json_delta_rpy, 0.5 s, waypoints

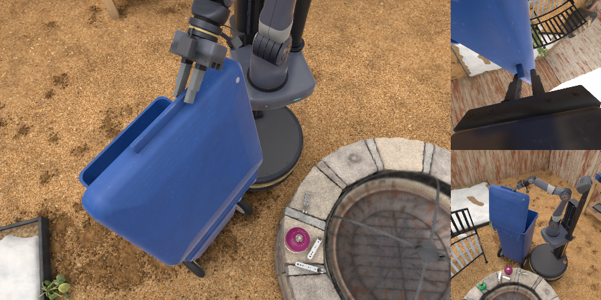R 385 -337 982, 60 -52 -60, 76 60 25, 22. Camera 781 -336 1555, -40 8 -91, 26 97 -3

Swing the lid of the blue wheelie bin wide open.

{"arm": {"position": {"x": 94.3, "y": 71.0, "z": 16.4}, "rotation": {"roll": -6.9, "pitch": 9.9, "yaw": 3.8}}}
